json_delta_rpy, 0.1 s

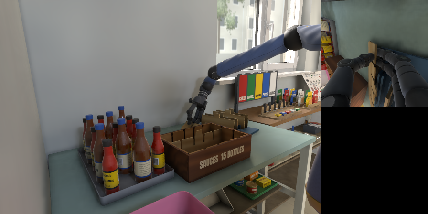R 900 -55 48, -17 60 -79, 22 -75 -62, 0, tips 0 -11 176, 15 10 178, -15 11 178. Base. Camera -34 571 387, 89 -41 -21, -42 -90 -4

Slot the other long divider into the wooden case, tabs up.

{}
